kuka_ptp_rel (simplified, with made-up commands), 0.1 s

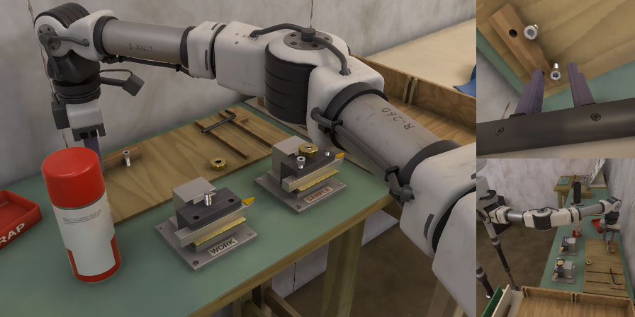R joints 32 93 -91 52 -87 90 -43, 915 -67 841, 1 0 -100, -90 44 -1, 31. Torso joints 557. Base. Camera 291 246 1267, 57 -61 -55, -74 -67 -2

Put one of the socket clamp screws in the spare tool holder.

GRIP(0.3)
